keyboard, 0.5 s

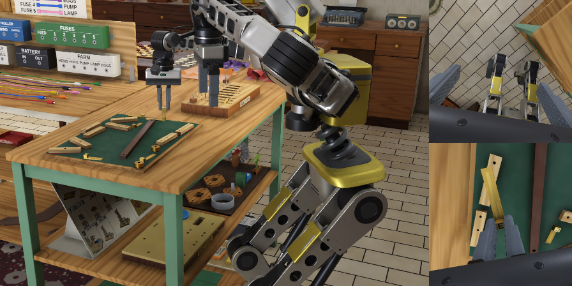R -160 501 1675, 0 100 -5, -100 0 -3, 13. L -13 331 1206, 0 100 0, -21 0 98, 110. Base. Camera 1371, 0 35 94, 100 -1 0

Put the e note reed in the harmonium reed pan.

R> d81 f1 w126 e42 x13
